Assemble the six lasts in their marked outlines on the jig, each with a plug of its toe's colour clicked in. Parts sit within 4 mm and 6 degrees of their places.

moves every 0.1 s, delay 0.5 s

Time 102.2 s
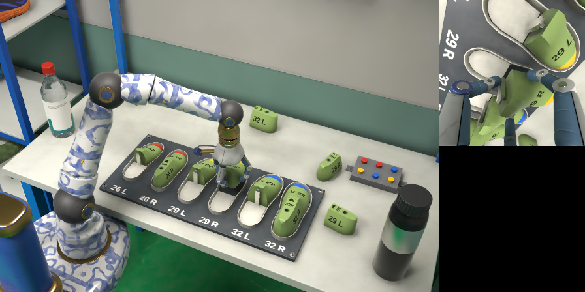C541 R507768527501600505542495590057t500471644i537515646m462516646e427685521

R500504500500499500500t500501500i494499499m506499499
Rt500499500i500501500m500501500
Rt500499500i501501500m499501500
Rt500498500i501501500m499501500
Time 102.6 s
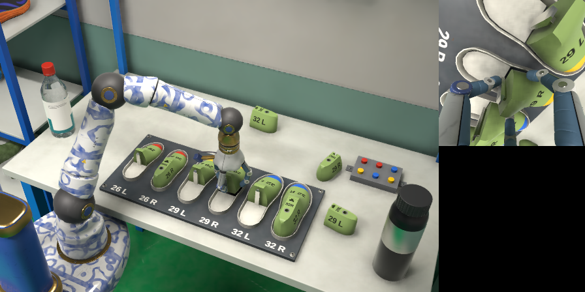C541 R507774527501600506542494590057t500471644i537515646m462516646e429686522

Rt500497500i501501500m498502500
Rt500492501i504504500m496504500
Rt500485501i506508500m492509500
Rt500486502i505507501m494508501
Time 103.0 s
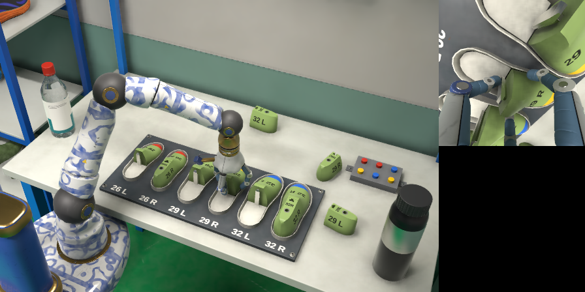C541 R507776527501600505542494591060t500470644i538516646m461516646e429687522

Ri501505500m497506500
Rt500496501m501502500
Rt500498500m503500500
Rm503499500
